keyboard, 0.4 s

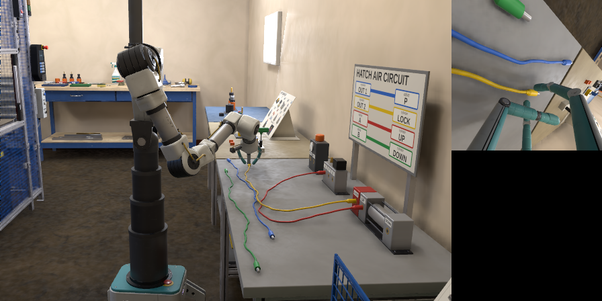R 118 530 1951, 6 74 67, 7 -67 74, 53, tips 0 53 154, 19 12 200, -20 11 200. Base. Camera 545, 0 23 97, 100 -1 0

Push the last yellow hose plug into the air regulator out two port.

> f2
